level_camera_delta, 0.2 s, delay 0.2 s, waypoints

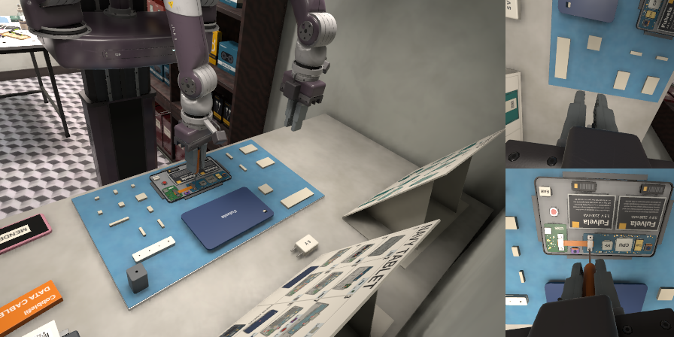R -79 481 622, 0 100 1, 61 -1 79, 16. L 155 362 683, 0 100 0, -64 0 77, 14. Base. Camera 578, 9 60 79, 99 -14 0

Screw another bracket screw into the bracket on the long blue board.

R500501500499498500493 L499501500 B501501500
